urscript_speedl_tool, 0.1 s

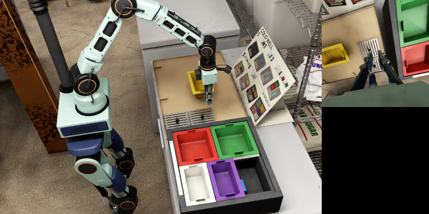R 107 1132 1134, 1 100 -1, 13 -1 -99, 20. Base. Camera 1316, -6 72 70, 100 9 0

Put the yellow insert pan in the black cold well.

speedl(in_tool([0.015, -0.273, -0.004, 0.00, 0.00, 0.00]), a=5)
rq_move(218)
set_base([0.000, 0.000, 0.00])
